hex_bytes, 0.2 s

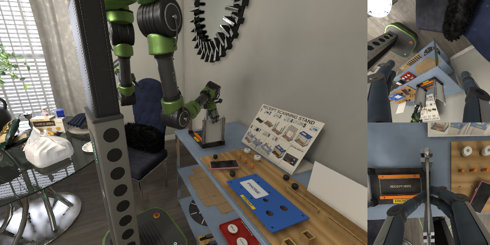R 192 395 1104, 26 96 5, 38 -5 -92, 0, tips 0 -9 145, 12 7 145, -12 5 145. L -392 259 1439, 30 94 -15, 45 0 89, 126, tips 0 75 145, 12 -74 147, -12 -74 147. Base. Camera 582, -1 34 94, 100 2 0

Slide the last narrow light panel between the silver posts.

800800800800800800FFF8006DC8978008D887A80091B8B6800800800800800800000800800800800800800800800800800800800
